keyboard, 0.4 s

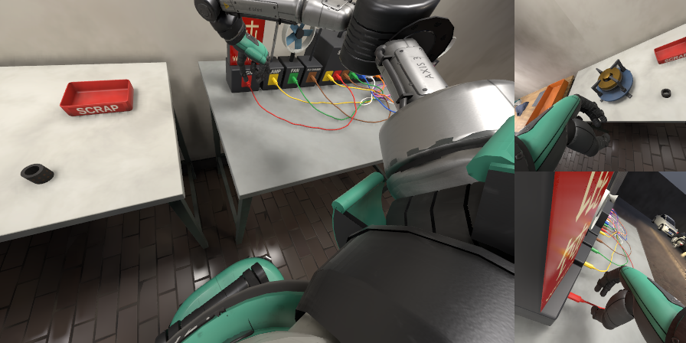R 19 292 559, 1 99 13, 97 -4 23, 25, tips 14 29 124, 24 69 125, 6 68 126, -10 42 57, -22 41 52. L -496 82 -45, 0 100 1, 76 0 -65, 19, tips 15 -29 124, 24 -63 125, 6 -64 125, -10 -40 66, -21 -39 59. Base. Head -34 46. Camera 381, 10 83 55, 99 -12 0

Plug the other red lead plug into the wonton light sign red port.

R> d24 r64 s79 z14 thumb 1 -2 0 middle 0 1 0 ring 0 -1 6 little 1 -2 3
